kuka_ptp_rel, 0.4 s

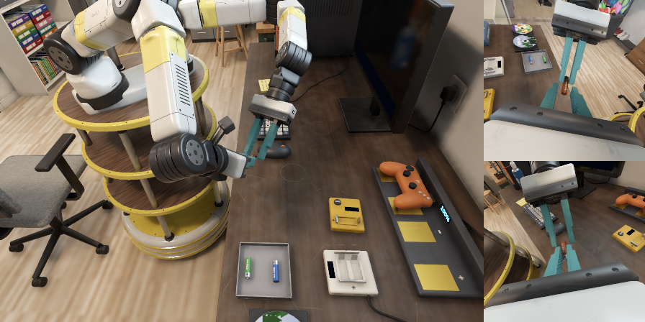R joints -24 66 -51 78 78 96 35, 653 5 153, -20 74 -64, 97 26 0, 12. L joints 56 80 79 105 123 -42 -44, 645 40 151, 20 -74 -64, -97 -26 0, 30. Camera 1066 -326 648, -58 44 -68, 66 75 -7

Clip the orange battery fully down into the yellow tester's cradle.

R: PTP_REL {A1 0.79, A2 -0.09, A3 -0.98, A4 -1.33, A5 2.34, A6 -0.44, A7 3.61}
R: GRIP(0.2)
L: PTP_REL {A1 2.81, A2 -1.57, A3 1.14, A4 0.89, A5 0.76, A6 -0.60, A7 0.51}
L: GRIP(0.5)
